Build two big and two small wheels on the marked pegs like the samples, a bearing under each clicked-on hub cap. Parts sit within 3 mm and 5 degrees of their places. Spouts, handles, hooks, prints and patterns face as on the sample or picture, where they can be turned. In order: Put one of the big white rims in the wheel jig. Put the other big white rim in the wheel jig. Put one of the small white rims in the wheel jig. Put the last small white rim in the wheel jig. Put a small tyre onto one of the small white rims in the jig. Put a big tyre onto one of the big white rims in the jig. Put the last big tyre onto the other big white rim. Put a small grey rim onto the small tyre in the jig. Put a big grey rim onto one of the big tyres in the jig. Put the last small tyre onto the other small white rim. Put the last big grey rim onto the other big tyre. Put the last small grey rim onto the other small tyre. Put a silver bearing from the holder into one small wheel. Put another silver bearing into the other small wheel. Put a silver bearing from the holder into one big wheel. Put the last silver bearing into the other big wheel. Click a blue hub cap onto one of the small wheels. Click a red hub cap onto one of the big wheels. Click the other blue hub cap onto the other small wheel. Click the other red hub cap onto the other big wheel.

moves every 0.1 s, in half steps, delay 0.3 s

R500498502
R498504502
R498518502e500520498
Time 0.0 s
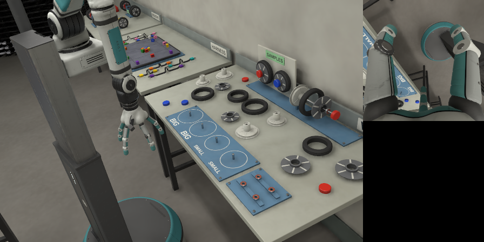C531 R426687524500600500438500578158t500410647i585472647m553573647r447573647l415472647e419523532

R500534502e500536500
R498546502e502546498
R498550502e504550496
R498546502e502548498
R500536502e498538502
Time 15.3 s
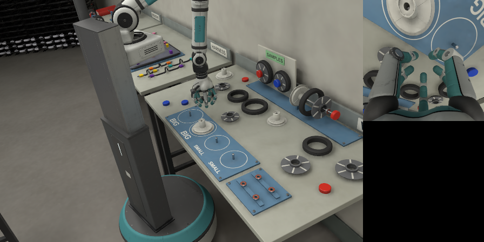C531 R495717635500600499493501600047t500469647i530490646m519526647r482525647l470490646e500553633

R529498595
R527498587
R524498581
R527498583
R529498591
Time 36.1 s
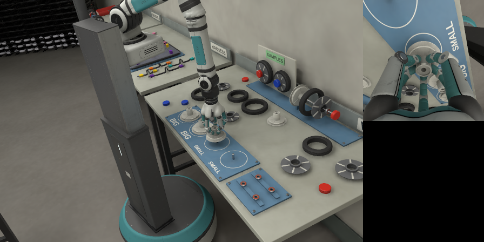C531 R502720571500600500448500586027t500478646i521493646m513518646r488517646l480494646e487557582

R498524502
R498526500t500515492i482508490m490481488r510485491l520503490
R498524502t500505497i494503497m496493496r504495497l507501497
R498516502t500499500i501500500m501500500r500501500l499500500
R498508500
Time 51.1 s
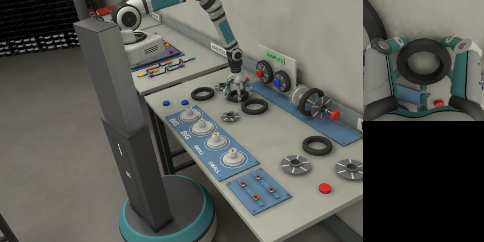C531 R541736674500600500501500600116t500435647i563480646m539554646r461554646l438480647e502580659

Rt500516499i473509497m483478497r516478497l526509497
Rt500514500i473510497
hold
R498488498r516480497
R498478494m485479497l525510497
R494462484
R489450472
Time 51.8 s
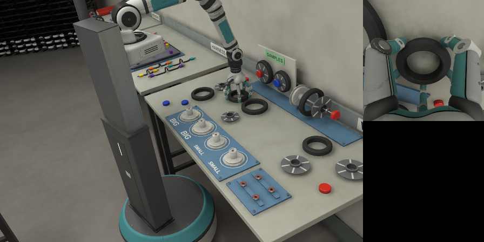C531 R541736674500600500501500600113t500434647i562479646m538551646r462550646l439479647e502580660

R480446451500502500500
R472452431
R467462417
R465472411
R463480409
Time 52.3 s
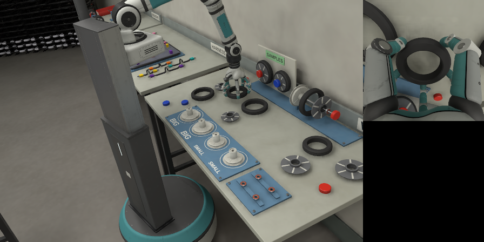C531 R539726668500600500502500600112t500434647i562479646m538551646r462551646l439479647e502569655

R463484409
R463490409
R463494409
R465496409
R463496407
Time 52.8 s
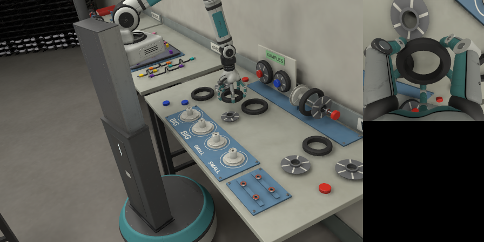C531 R530718644500600500502500600112t500434647i562479646m538551646r462551646l439479647e502558640

R461498407
R463498407
R463498409
R463498409
R463498409
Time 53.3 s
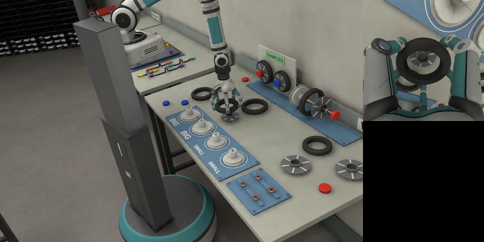C531 R520718618500600500502500600112t500434647i562479646m538551646r462551646l439479647e501555620

R463498407r517481497l525511497
R463498407
R463502409
R465506415
R470512427
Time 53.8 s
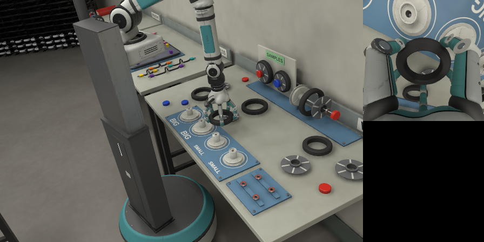C531 R510718592500600500502500600112t500434647i562479646m538551646r462551646l439479647e495555598

R481526455
R491536482
R498530496
R500520500
R498510502
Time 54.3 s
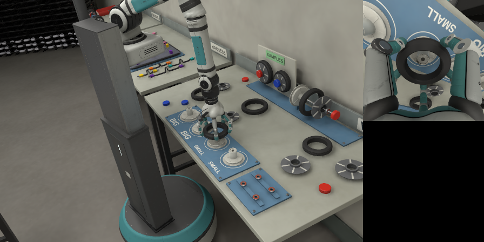C531 R502722571500600500502500600112t500434647i562479646m538551646r463551646l439480647e488559581

R498504502
hold
hold
hold
hold
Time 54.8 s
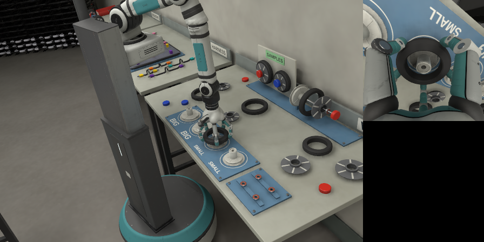C531 R502727571500600500502500600112t500434647i562479646m538551646r463551646l439480647e489564580

hold
R498498504
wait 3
R500510500m484480497
R498520500
R498520502
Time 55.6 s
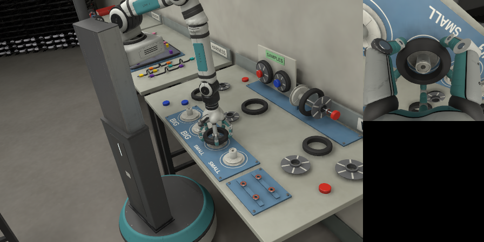C531 R502727571500600500502500600112t500434647i562479646m538551646r463551646l439480647e489564580

R498516502t500510500i480507499m488485499r513485499l519508499
R500514502t500503500i493502500m496495500r504495500l506503500
R500510500t500499500i501500500m500501500r500501500l499500500
hold
hold
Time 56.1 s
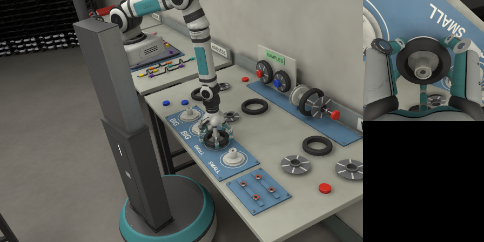C531 R502732571500600500502500600113t500434647i562479646m538551646r463551646l439480647e490568579

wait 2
Rt500501500i498500500m499498500r501499500
Rl502500500
Rr501498500
Rl502501500
Rm499498500
Ri497501500
Rt500502500m498497500r502498500
hold
Rl503501500
Ri497501501
Rm498497501r502497501l503501501
hold
Rt500499501i499500501m499499501r501499501l500500501
Rt500495500i503499500m502503500r498504500l496499500
R498496502t500493500i505498500m503505500r496506500l494499500
R498494502t500495500i506499500m504506500r495507500l493499500
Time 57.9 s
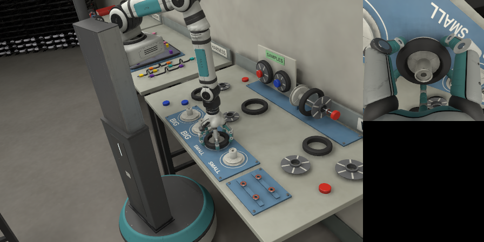C531 R502733571500600500502500600116t500433647i564479647m539553647r462552647l438479647e491570579

R498492500t500498500i503500500m502504500r497504500l496499500
R498482500t500501499l498499499
R500470502t500501499i500500499
R504454506t500497499i504499499m503504499r498503499l496499499
R508446514t500493500i507498500m505506500r496506500l493498500
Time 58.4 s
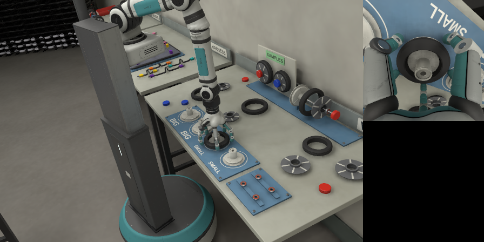C531 R502732571500600500502500600129t500427647i569477647m542558647r457559647l431478647e490569579

R531460539t500490500i510497500m506509500r494508500l490497500
R554482568t500490500i509497500m506508500r494508500l491497500
R569496582500502500500i506498500l494498500
R571498586
R569498586
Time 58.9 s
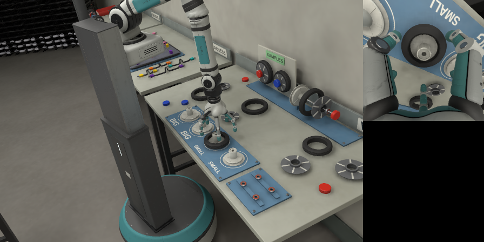C531 R507721577500600500502500600146t500419646i577475647m548566647r452566647l423475647e490559585

R569498584
R567500584
R567498584502502500500
R569498584
R569500582
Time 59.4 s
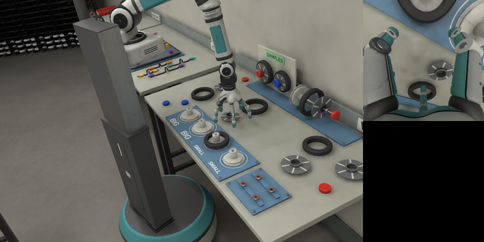C531 R527721601500600499503501600155t500414646i581474647m551569647r450569647l419473647e500560606

R569502582500500498500
R566502580500502498500
R560506574
R552510564
R542514551
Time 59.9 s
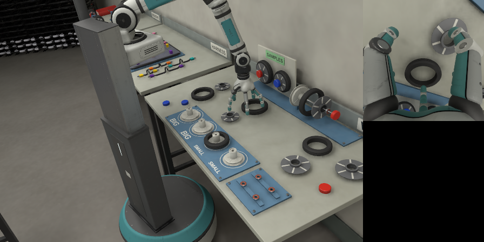C531 R546722624500600499504501600155t500414646i581474647m551569647r450569647l419473647e505565624

R529518535
R515518518
R504516506
R498510502
R498504500
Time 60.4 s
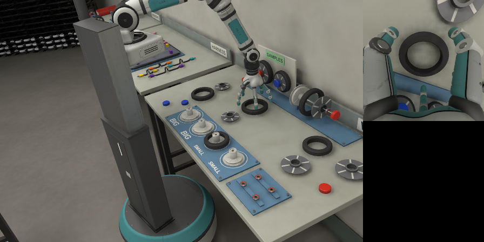C531 R559726639500600499505501600155t500414646i581474647m551569647r450569647l419473647e507575635

hold
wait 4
R496498498
hold
hold
hold
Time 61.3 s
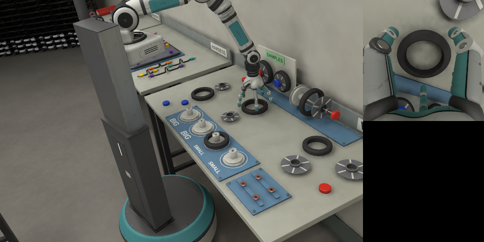C531 R559728639500600500505500600155t500414646i581474647m551569647r450569647l419473647e507577635

R498508500
R498518500
R498526500
R500526500t500504500i498500500m499499500r501499500l502501500
R498522500t500507500i495502500m497496500r503496500l505502500
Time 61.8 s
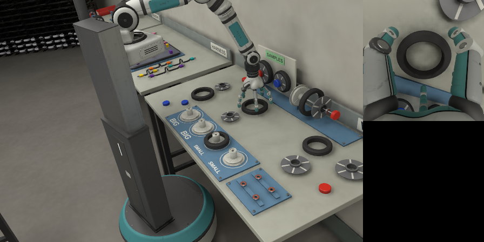C531 R558730639500600500505500600155t500414646i581474647m551569647r450569647l419473647e508578635

R498512500t500510500i492503500m495493500r505493500l508503500
R496506500t500510500i490503500m494492500r506492500l509503500
Rt500508500i491503500m494492500r506492500l509503500
Rt500504501i496501500m497496500r502497500l504501500
Rt500497501i496501501r502497501l504501501
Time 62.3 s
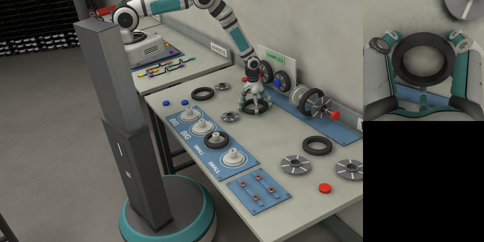C531 R559736639500600500505500600141t500423646i575476647m547564647r454564647l425476647e508584635

Rt500504502i485505502m491488502r509488502l514504502
Rt500512502i476508501m485479501r515480501l524508501
Rt500516502i473509501m483477501r517478501l527509501
R498496498i473510500r516479500l527510500
R498488498
R496478498
R486462494
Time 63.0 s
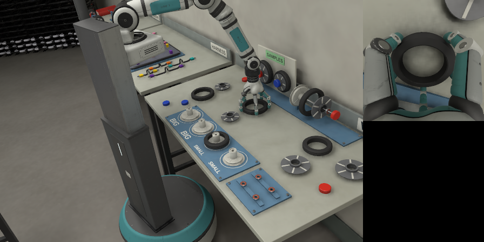C531 R559736639500600500505500600132t500425648i571476647m544560647r456559647l430476647e508584635

R472450489m484478501
R451444477
R429450468
R417460463
R413472461
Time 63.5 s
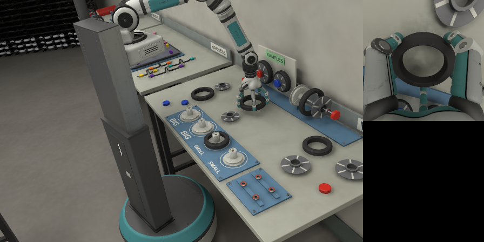C531 R555727637500600500505500600132t500425648i571476647m544560647r456559647l430476647e507576634

R411480461
R409486459
R409490459
R409494459
R407496459
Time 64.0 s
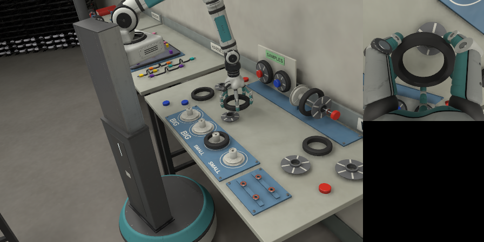C531 R531719626501600500505500600132t500425648i571476647m544560647r456559647l430476647e503559628

R407498459
R409498459
R411500459
R417508461
R425518466
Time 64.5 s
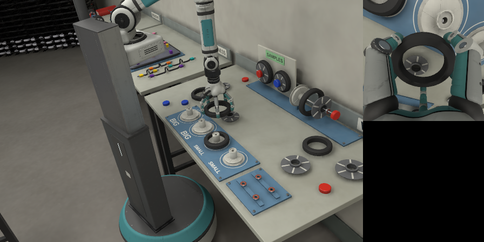C531 R506718615501600500505500600132t500425648i571476647m544560647r456559647l430476647e500554617

R445530478
R470536487
R488530494
R496518500
R498510502500502500500t500514501i473511500m485478500
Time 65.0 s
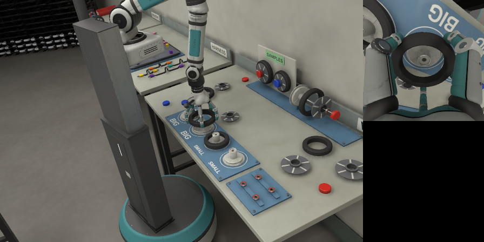C531 R487723606500600500505500600132t500425648i571476647m544560647r456559647l430476647e498558603

R498504500
R498500500
hold
hold
hold
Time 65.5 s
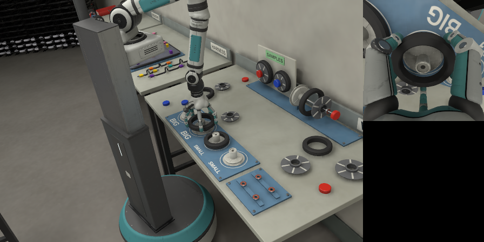C531 R486727605500600500506500600132t500425648i571476647m544560647r456559647l430477647e500564601

R498510500
R498520500
R498522500
R500518500t500510501i480509501m489484501r512484501l520507501
R498512500t500503501i493503501m496494501r504495501l507502501
R498508500t500499500i501500500m500501500r500501500l499500500
R498504500
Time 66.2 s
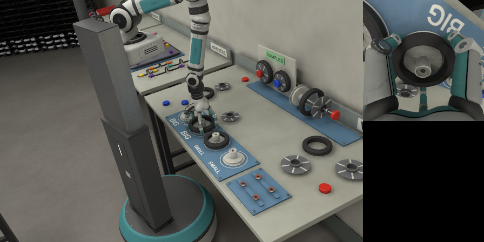C531 R486731605500600500506500600132t500425648i571476647m544560647r456559647l430477647e501568600

hold
hold
Rt500499500i501500500m501500500r499501500l499500500
R498496502t500494500i505498500m503504500r497504500l495498500
R498494502t500493499i507498500m505506500r495506500l493498500
R498492500t500496499i505499500m503505500r497505500
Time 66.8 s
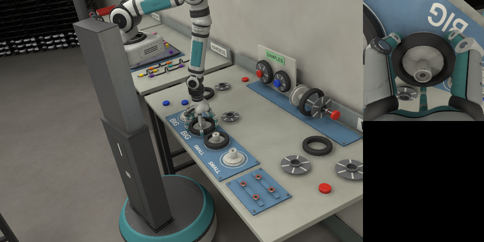C531 R486733605500600500506500600136t500423648i573475647m545562647r455561647l428476647e501570600

R498482500i501500500m501502500l498500500
R498470500
R498454504t500497500i502500500m501502500r499502500l498500500
R498444516
R501454548
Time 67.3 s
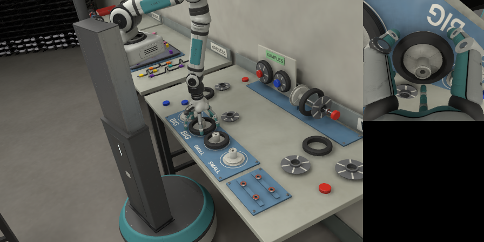C531 R486730605500600500506500600150t500418647i579474647m549567647r451567647l421474647e501568600

R504474580500502500500
R505488596
R505492600500502500500
R503494598
R503496598502502500500
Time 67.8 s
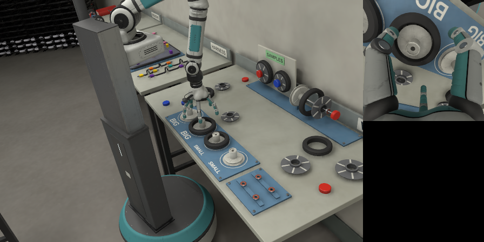C531 R487720618500600500506500600155t500414647i581474646m550569647r450569647l419474647e500557613

R503498596502502500500
R503498596502502500500
R505498596502502500500
R505498596502502500500
R507500596
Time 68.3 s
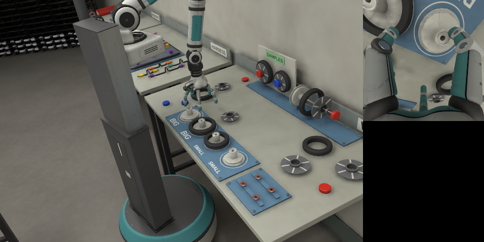C531 R488719646500600499508501600155t500414647i581474646m550569647r450569647l419474647e499555646

R505500596500502500500
R505504596
R505508594502502500500
R505512588
R506516580
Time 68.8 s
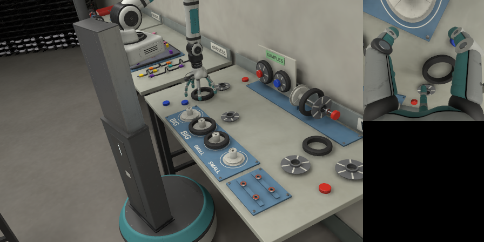C531 R490719674500600499511501599155t500414647i581474646m550569647r450569647l419474647e489555671

R506522560500502500500
R505526540
R503524520
R500518506
R500508500
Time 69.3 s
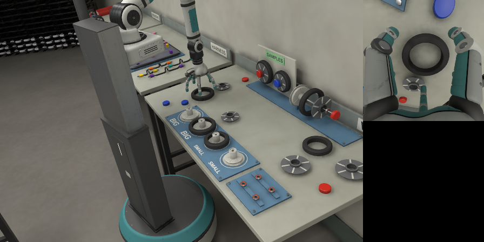C531 R491725695499600500512500599155t500414647i581474646m550569647r450569647l419474647e481560685

R500504496
hold
hold
hold
hold
